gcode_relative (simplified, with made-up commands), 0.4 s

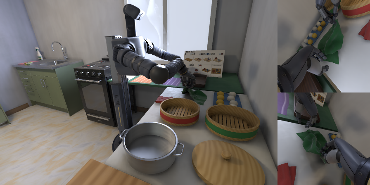R 459 17 111, 0 0 -100, 67 74 0, 0, tips 15 52 120, 24 57 125, 4 51 122, -12 51 122, -28 53 109. L 422 199 74, -1 1 -100, -86 52 1, 23, tips 15 -28 124, 21 -66 125, 4 -66 125, -13 -66 122, -27 -68 109. Base. Camera 528 -1026 521, -38 84 -39, 92 38 -8

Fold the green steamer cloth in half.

T1 G91 G1 X-2.8 Y0.4 Z34.3 A0.1 B-0.1 C-1.4 S0.0
T2 G91 G1 X-6.4 Y4.3 Z8.1 A0.1 B-0.1 C-5.4 S28.1
T2 M100 (thumb) 0.1 2.5 -0.1
T2 M100 (index) -0.1 -1.2 0.0
T2 M100 (middle) 0.0 -1.3 0.1
T2 M100 (ring) 0.0 -2.3 0.0
T2 M100 (little) 0.0 -1.1 0.0
